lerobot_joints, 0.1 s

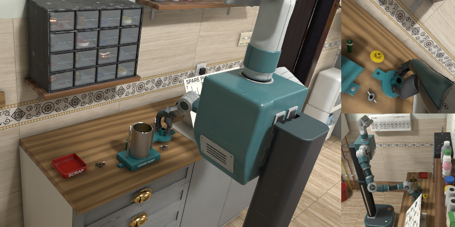R joints 22 38 -26 82 31 -53 18, 599 -292 904, 1 -1 -100, 100 1 1, 23, tips 15 27 124, 24 64 125, 6 65 125, -10 43 56, -22 42 51. Torso joints 869. Base. Camera -349 691 1721, 60 -65 -47, -66 -73 15
{"j1.pos": 21.7, "j2.pos": 38.0, "j3.pos": -25.6, "j4.pos": 81.5, "j5.pos": 31.3, "j6.pos": -52.6, "j7.pos": 17.6, "grip.pos": 24, "thumb_x.pos": 15.1, "thumb_y.pos": 26.8, "thumb_z.pos": 124.2, "index_x.pos": 24.3, "index_y.pos": 63.9, "index_z.pos": 125.1, "middle_x.pos": 5.7, "middle_y.pos": 65.3, "middle_z.pos": 125.4, "ring_x.pos": -9.7, "ring_y.pos": 42.7, "ring_z.pos": 56.0, "little_x.pos": -21.8, "little_y.pos": 41.7, "little_z.pos": 50.7, "t1.pos": 869.3, "forward.pos": 0.0, "left.pos": 0.0, "turn_left.pos": 0.0}

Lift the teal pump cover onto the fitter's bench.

{"j1.pos": 20.8, "j2.pos": 38.2, "j3.pos": -25.4, "j4.pos": 79.6, "j5.pos": 31.9, "j6.pos": -50.0, "j7.pos": 16.4, "grip.pos": 8, "thumb_x.pos": 16.7, "thumb_y.pos": 46.6, "thumb_z.pos": 118.2, "index_x.pos": 22.8, "index_y.pos": 55.0, "index_z.pos": 122.5, "middle_x.pos": 5.4, "middle_y.pos": 54.8, "middle_z.pos": 121.4, "ring_x.pos": -9.8, "ring_y.pos": 42.9, "ring_z.pos": 55.9, "little_x.pos": -21.1, "little_y.pos": 40.8, "little_z.pos": 51.2, "t1.pos": 869.5, "forward.pos": 0.2, "left.pos": 0.0, "turn_left.pos": 0.0}
